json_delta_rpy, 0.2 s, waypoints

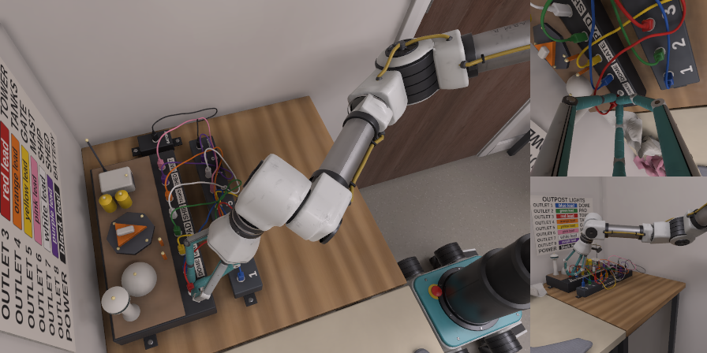R 783 -168 84, 49 8 -87, -47 87 -18, 2, tips 0 -11 198, 0 0 196, -9 7 199. Base. Camera 756 39 802, -20 -47 -86, -95 32 5

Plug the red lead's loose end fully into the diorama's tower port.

{"arm": {"position": {"x": 0.0, "y": 0.0, "z": -4.0}, "rotation": {"roll": -0.1, "pitch": 0.0, "yaw": 0.0}, "grip": 0.00, "thumb": {"thumb_x": 0.0, "thumb_y": 8.1, "thumb_z": -2.9}, "index": {"index_x": -4.6, "index_y": -3.3, "index_z": -2.2}, "middle": {"middle_x": 11.2, "middle_y": -8.1, "middle_z": -5.0}}, "base": {"forward": 0.0, "left": -0.1, "turn_left": 0.0}}
